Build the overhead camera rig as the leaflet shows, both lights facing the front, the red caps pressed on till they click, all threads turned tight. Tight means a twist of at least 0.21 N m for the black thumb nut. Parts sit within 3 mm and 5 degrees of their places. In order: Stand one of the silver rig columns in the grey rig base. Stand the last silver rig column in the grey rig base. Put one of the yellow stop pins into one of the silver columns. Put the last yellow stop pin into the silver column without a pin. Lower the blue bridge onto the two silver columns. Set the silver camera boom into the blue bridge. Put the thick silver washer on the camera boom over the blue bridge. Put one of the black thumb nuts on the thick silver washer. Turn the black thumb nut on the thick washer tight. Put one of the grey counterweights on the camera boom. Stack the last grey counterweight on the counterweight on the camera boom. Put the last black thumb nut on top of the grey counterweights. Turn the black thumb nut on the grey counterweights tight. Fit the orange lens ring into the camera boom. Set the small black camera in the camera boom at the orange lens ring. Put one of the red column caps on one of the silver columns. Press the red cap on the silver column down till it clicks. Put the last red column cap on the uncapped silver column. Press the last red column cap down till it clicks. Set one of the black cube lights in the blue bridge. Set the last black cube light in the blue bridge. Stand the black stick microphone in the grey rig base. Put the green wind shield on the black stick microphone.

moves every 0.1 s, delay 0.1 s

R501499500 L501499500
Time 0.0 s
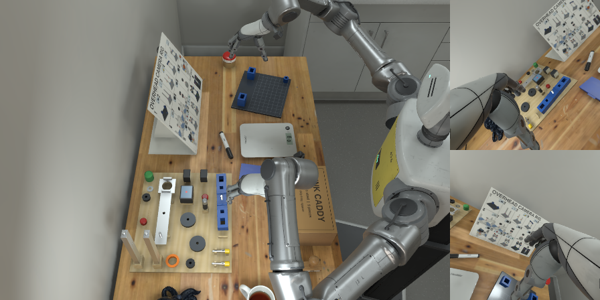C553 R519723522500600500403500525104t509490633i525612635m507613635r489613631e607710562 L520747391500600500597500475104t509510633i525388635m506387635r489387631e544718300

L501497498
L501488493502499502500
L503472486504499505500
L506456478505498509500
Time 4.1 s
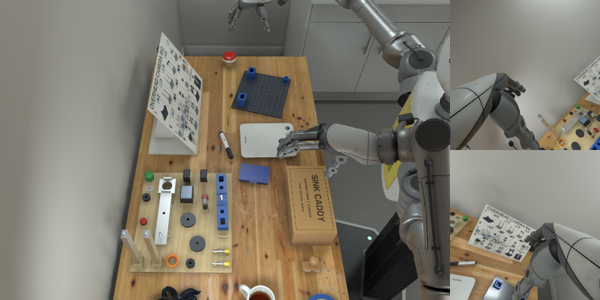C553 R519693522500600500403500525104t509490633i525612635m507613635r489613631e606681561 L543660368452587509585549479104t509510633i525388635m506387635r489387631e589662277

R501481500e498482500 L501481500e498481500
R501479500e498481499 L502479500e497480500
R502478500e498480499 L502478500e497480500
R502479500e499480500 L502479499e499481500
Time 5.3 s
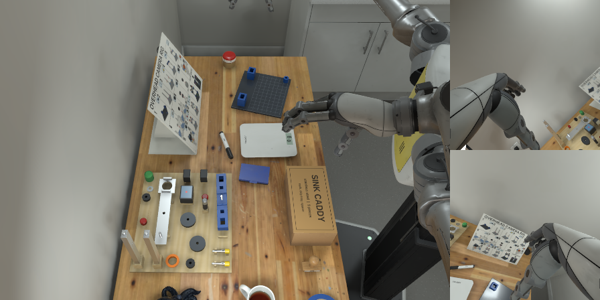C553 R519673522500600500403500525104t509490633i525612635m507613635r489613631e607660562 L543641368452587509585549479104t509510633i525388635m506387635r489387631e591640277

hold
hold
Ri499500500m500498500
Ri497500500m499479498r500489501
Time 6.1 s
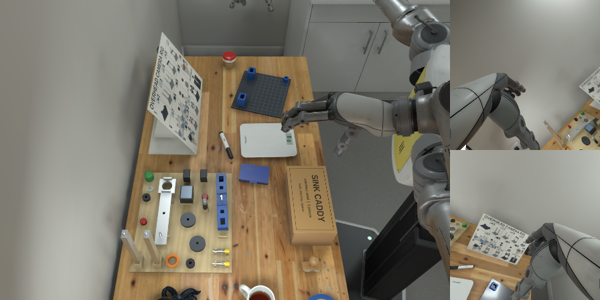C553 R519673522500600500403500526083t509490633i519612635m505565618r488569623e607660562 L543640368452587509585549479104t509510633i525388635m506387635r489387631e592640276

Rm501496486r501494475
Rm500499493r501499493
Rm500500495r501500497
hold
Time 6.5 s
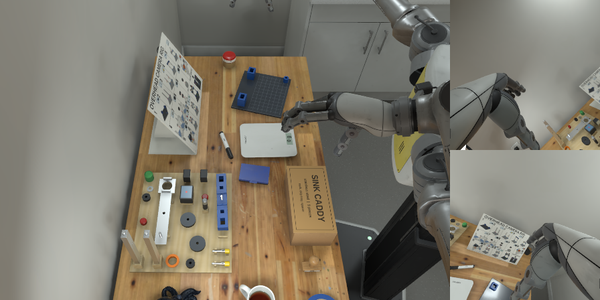C553 R519673522500600500403500526074t509490633i517612634m507547584r489543575e607660562 L543640368452587509585549479104t509510633i525388635m506387635r489387631e592640276

Rr500501498 B501500502
B506501511
B515502526
B524504541
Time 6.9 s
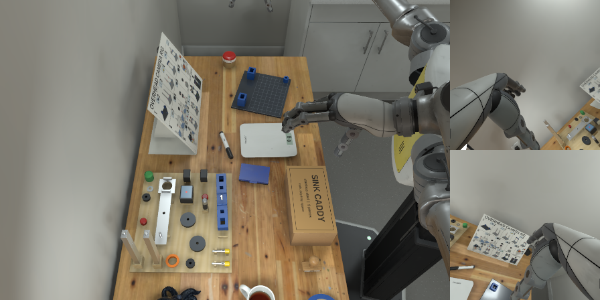C553 R518673520500600500403500524074t509490633i517612634m507547580r489543571e604660561 L543640367452587509585549480104t509510633i525388635m506387635r489387631e592640276

B531506555
B536507564
B540507570
B540508571
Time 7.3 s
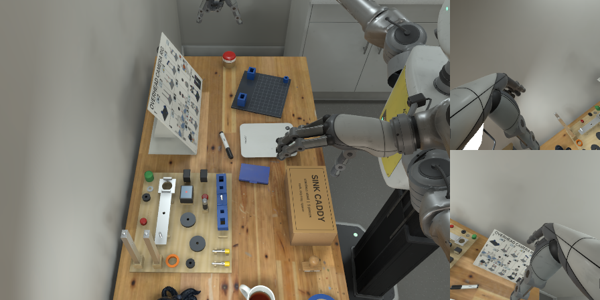C553 R490673500500600500400500509074t509490633i517612634m507547580r489544571e569661552 L538640352451587501587549493104t509510633i525388635m506387635r489387631e601640269

B537508567
B533506559
B527504548
B519503534
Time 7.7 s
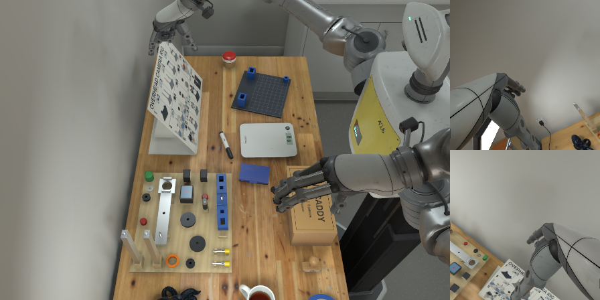C553 R460673466500600500401500490074t509490633i517612634m507547580r489544571e528660534 L536641330452587492587549510104t509510633i525388635m506387635r489387631e614640262

B510502518
hold
hold
hold
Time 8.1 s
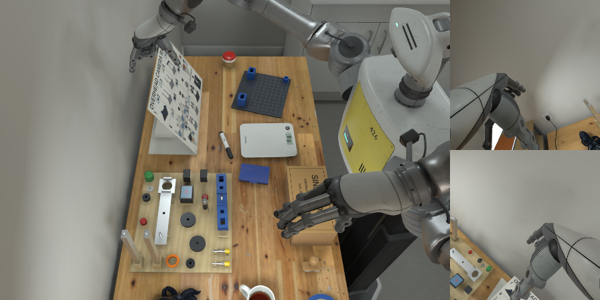C553 R452673453500600501401500483074t509490633i517612634m507547580r489544571e515660526 L536641323452587489586549516104t509510633i525388635m506387635r489387631e619640260

hold
hold
hold
hold
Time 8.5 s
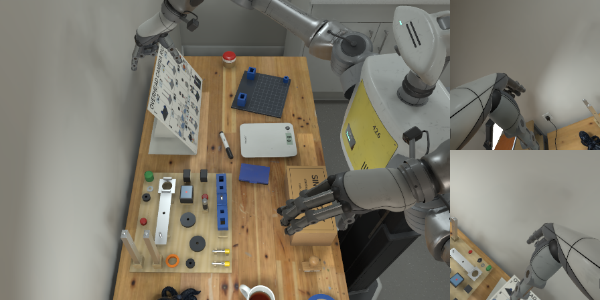C553 R452673454500600500401500483074t509490633i517612634m507547580r489544571e515660526 L537640324452587489586549516104t509510633i525388635m506387635r489387631e619640260

hold
hold
hold
hold
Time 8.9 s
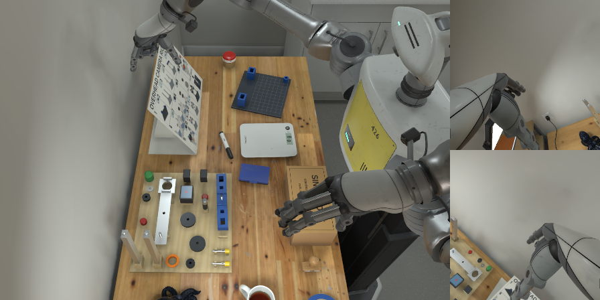C553 R452673454500600500401500483074t509490633i517612634m507547580r489544571e515660526 L537640323452587489586549516104t509510633i525388635m506387635r489387631e619640260

hold
hold
hold
hold
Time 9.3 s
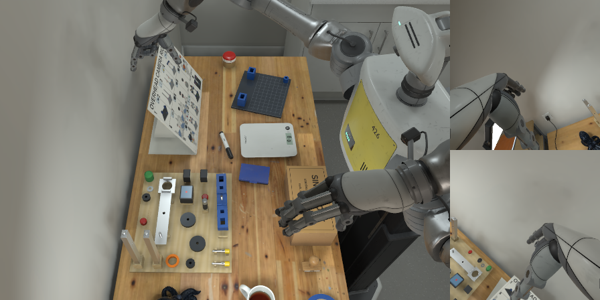C553 R452673454500600500401500483074t509490633i517612634m507547580r489544571e515660526 L537640323452587489586549516104t509510633i525388635m506387635r489387631e619640260

hold
hold
hold
hold
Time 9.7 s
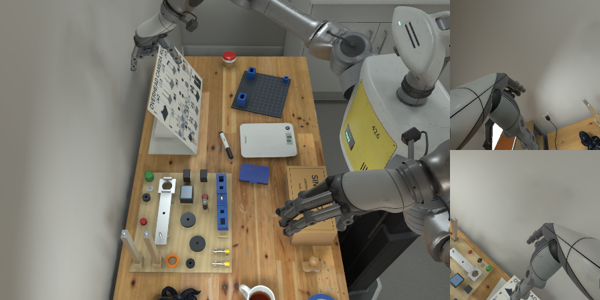C553 R452673454500600500401500483074t509490633i517612634m507547580r489544571e515660526 L537640323452587489586549516104t509510633i525388635m506387635r489387631e619640260

hold
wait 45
R499504490t500504501i499493502
R495510477500501500500t501507501i499489502
R492518465500502500500t502510500i500487501
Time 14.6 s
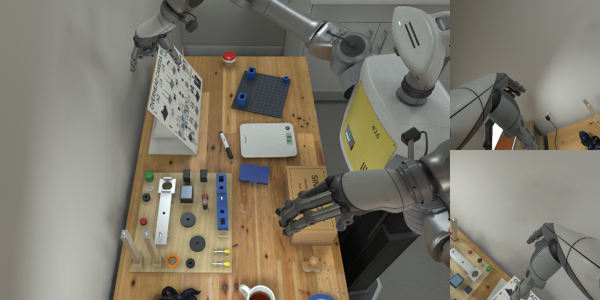C553 R452674452500600500401500483073t509491633i517611634m507547580r489544571e514661525 L537640324452587489586549516104t509510633i525388635m506387635r489387631e619640260

R490524458500502500500t502510500i500488500
R490528456500502500500t501510500i500490500
R491528456500502501500t502510500i500490500
R492528457500503501500t502511500i500490500
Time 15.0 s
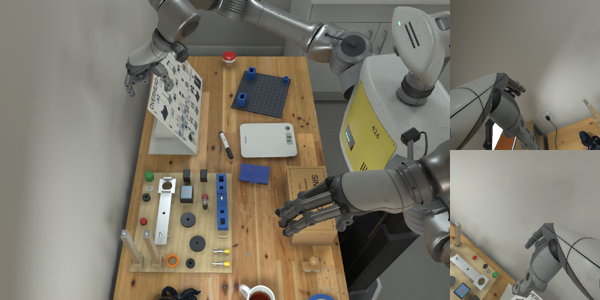C553 R447684436501600500401501486052t511503634i516595636m507547580r489544571e506664513 L537640323452587489586549516104t509510633i525388635m506387635r489387631e619640260

R491528458t502510500i500490500
R490529458499502501500t502510500i500496500
R490530458499502501500t501503500i500496500e485518462
R490531458500502501500t500501500e486518460
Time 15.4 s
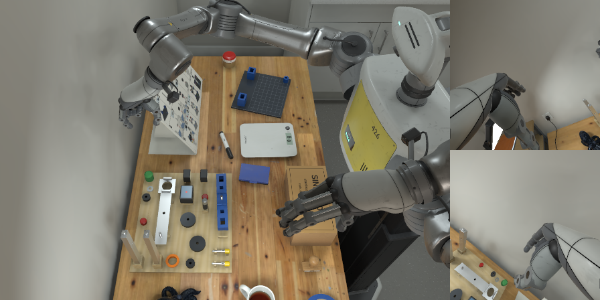C553 R443696417501600500401501490034t513515634i516583636m507547580r489544571e498669498 L537640323452587489586549516104t509510633i525388635m506387635r489387631e619640260

R490531458500503501500t500501500e489516459
R491530458t500502500e491515459
R491530458499502501500t499500500i500498500e493515458
R491530459499502501500t500504500i500494499m500500499r500500499e495515457
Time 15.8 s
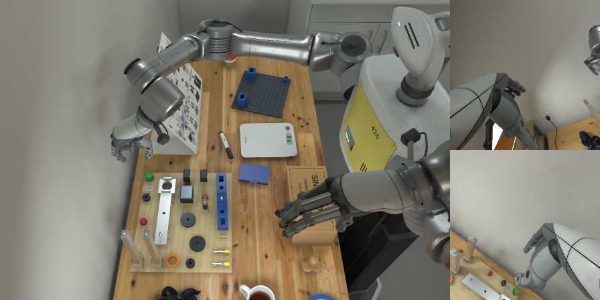C553 R438709398501600501400501493031t513518634i516582636m507547580r489544571e493676481 L537640323452587489586549516104t509510633i525388635m506387635r489387631e619640260

R490531460499503501500t500501500i500500499m500499500r501500500e497514455
R490532460t500502500i500501500m500500501r500500501e500515456
R490531460499502502500m500500501r500500501e502514454
R491532461500503502500e505513452
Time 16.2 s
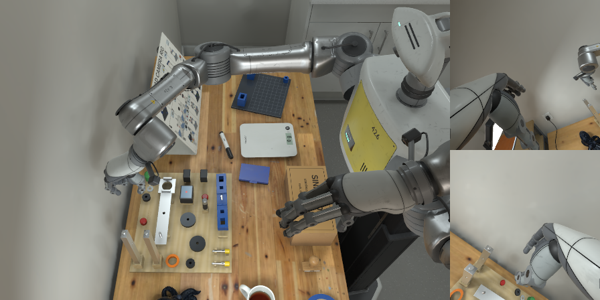C553 R433723380501600500400501497028t513520634i516580635m507547580r490544571e492681462 L537640323452587489586549516104t509510633i525388635m506387635r489387631e619640260

R492532463
R494528471499502501500
R496521482
R498512493
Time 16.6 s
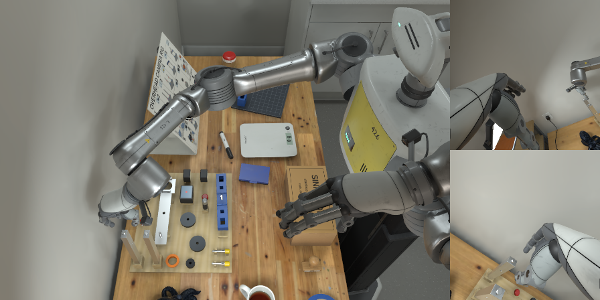C553 R430737364501600501400501500028t514520634i516581636m507547581r489544572e494686444 L537641323452587489586549516104t509510633i525388635m506387635r489387631e619640260

hold
hold
hold
hold
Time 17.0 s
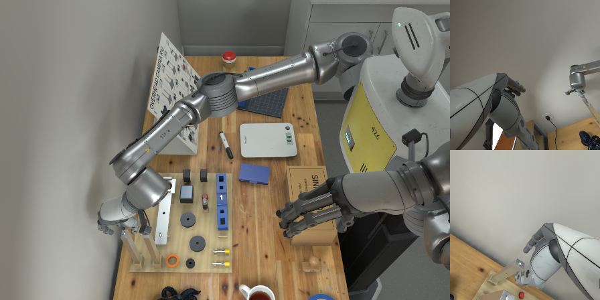C553 R429740362500600500400500500028t514520634i516581636m507547581r489544572e495687441 L537641323452587489586549516104t509510633i525388635m506387635r489387631e619640260

hold
R501498501
hold
hold
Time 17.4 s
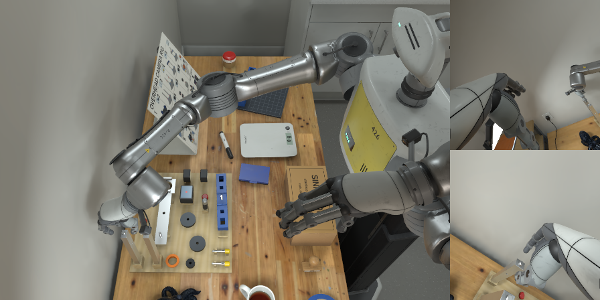C553 R429740362500600500400500500028t514520634i516581636m507547581r489544572e495687441 L537641323452587489586549516104t509510633i525388635m506387635r489387631e619640260

hold
R502505503t501504500i500496500
R502512503t501505500i500495500
R502516503t501505500i500495500
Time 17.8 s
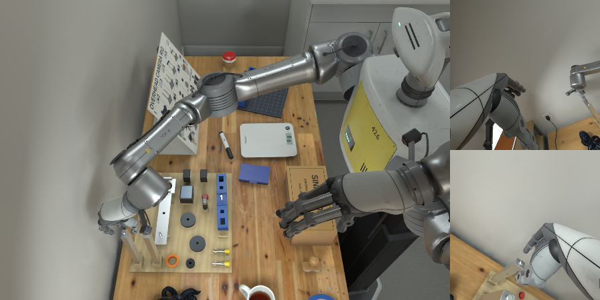C553 R429741362500600500400500500026t514522634i517580636m507547581r489544572e495687441 L537640323452587489586549516104t509510633i525388635m506387635r489387631e619640260

R502515503499501501500t501504500i500495500
R501513502t501504500i500495500
R501511502500500500500i500495500
R502509502t501504500i500495500
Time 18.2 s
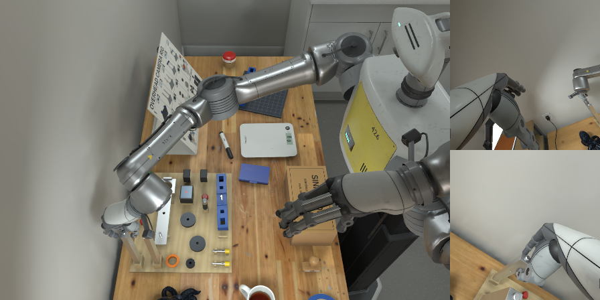C553 R429748363500600499400500501017t515527634i517574636m507547580r489544572e496691442 L537641323452587489586549516104t509510633i525388635m506387635r489387631e619640260

R502506502t501504500i500495500
R501502501i500494500
R501500501t501504500i500494500
Ri500494500
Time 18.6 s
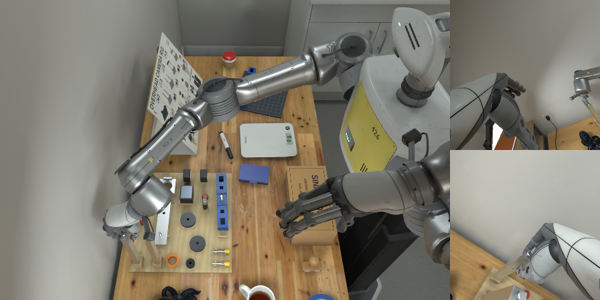C553 R429751363500600500400500501010t515531634i517567636m507547580r489544572e496692441 L537640323452587489586549516104t509510633i525388635m506387635r489387631e619640260

Rt501504500i501494500
Rt501504500i501494500
Rt500501500i500497499
Rt501512497i502487495m500500498r500500498
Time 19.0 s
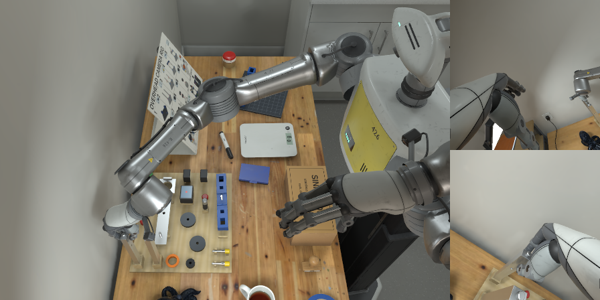C553 R429751363500600500400500501005t516533635i517563637m507547580r489544572e496692441 L537640323452587489586549516104t509510633i525388635m506387635r489387631e619640260

Rt502523491i504477489m500500496r500500497
Rt504531487i506471485r500500497
Rt503530487m500500497r500500497
Rt503530488i504471486m500500497r500500497
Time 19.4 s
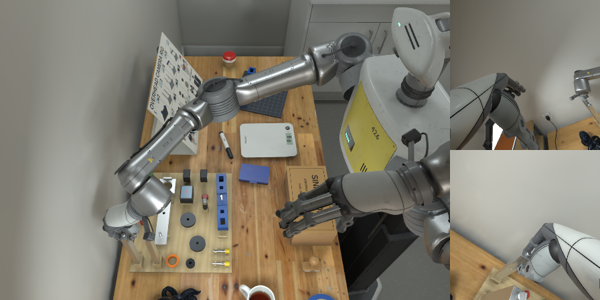C553 R429751363500600500400500501003t516535634i518560635m507547577r489544569e496692441 L537641323452587489586549516104t509510633i525388635m506387635r489387631e619640260

Rt503530488m500500497r500500497
Rt504530488m500500497r500500497
R502498503t503530487i505471485m500500497r500501497
Rt503530487m500500497r500501497
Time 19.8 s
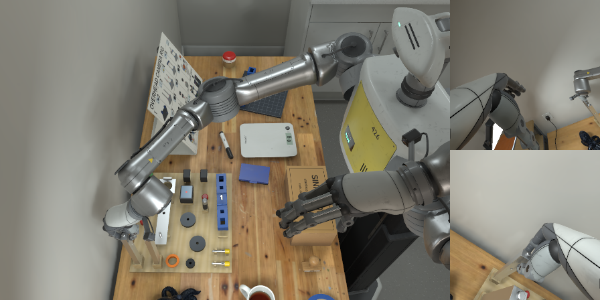C553 R429751363500600500400500501003t516535634i518560635m507547573r489544565e496692441 L537641323452587489586549516104t509510633i525388635m506387635r489387631e619640260

Rt503530487m500500497r500501497
Rt504530487m500500497r500501497
Rt504530487m500501497
R501492501t504530488r500501499
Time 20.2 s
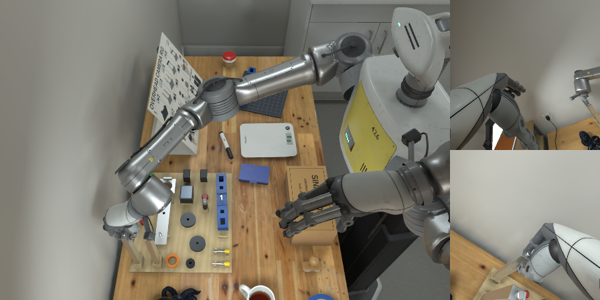C553 R429751363500600500400500501003t516535634i518561635m507547570r489545561e496692442 L537641323452587489586549516104t509510633i525388635m506387635r489387631e619640260

R501481501t504530488r500501499
R503470503t504530487e498489502
R505463508t504530487
R510465520500501500500t504530487
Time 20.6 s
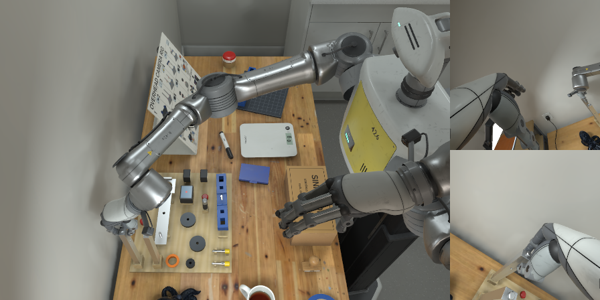C553 R430742363500600500400500501003t516535634i518560635m507548568r489546560e495689443 L537641323452587489586549516104t509510633i525388635m506387635r489387631e619640260

R518473536500502500500t504530487
R524483548500502499500t504530488
R526489554500502499500t504530488e498503553
R526493554500502499500t504530488e502506553
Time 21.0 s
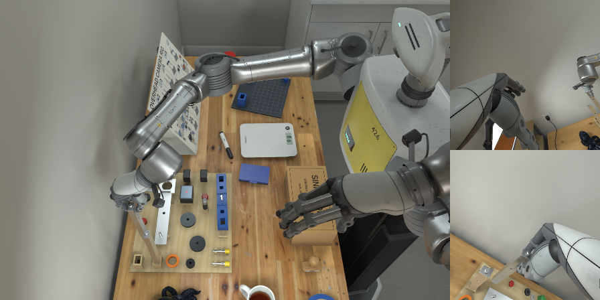C553 R437732378499600499400499503003t516535634i518561635m507548568r489546560e492686459 L537641323452587489586549516104t509510633i525388635m506387635r489387631e619640260

R526494553501502499500t504530487
R527495552501503499500t504530487
R527496552t504530487
R526497553501502498500t504530488
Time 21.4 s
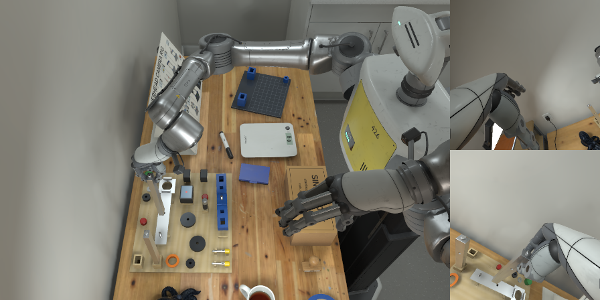C553 R448730400498600499400498507003t516535634i518561635m507548568r489546560e494686482 L537640323452587489586549516104t509510633i525388635m506387635r489387631e619639260

R526497554501502498500t504530488e516500548
R526498554500503499500t504530488
R527499554500503499500t505530488
R527499554t505530487
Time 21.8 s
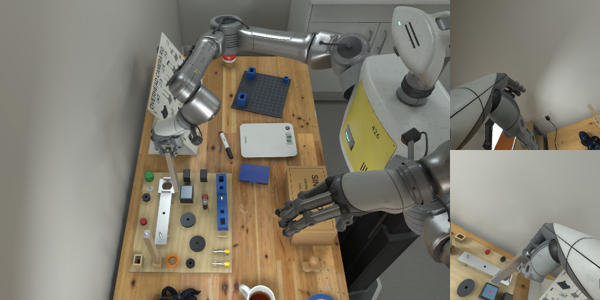C553 R458729423498600499401498510003t516535634i518561635m507548568r489546560e501686504 L537640323452587489586549516104t509510633i525388635m506387635r489387631e619639260

R527499553501502499500t505530487
R526499553501503499500t505530488
R527499553t505530488
R527499553500502499500t505530488
